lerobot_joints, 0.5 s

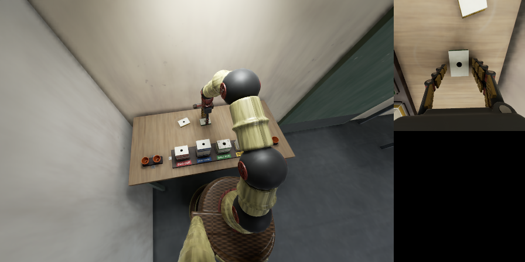R joints -15 29 32 80 -1 39 90, 634 157 874, 0 -1 -100, 96 27 0, 71. Torso joints 249. Camera 45 197 1722, 49 2 -87, 5 -100 0
{"j1.pos": -14.7, "j2.pos": 28.8, "j3.pos": 32.0, "j4.pos": 79.8, "j5.pos": -0.5, "j6.pos": 38.8, "j7.pos": 89.5, "grip.pos": 54, "t1.pos": 248.7}

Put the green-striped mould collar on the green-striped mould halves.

{"j1.pos": -14.4, "j2.pos": 29.7, "j3.pos": 32.4, "j4.pos": 79.5, "j5.pos": 0.2, "j6.pos": 37.9, "j7.pos": 88.7, "grip.pos": 54, "t1.pos": 248.7}
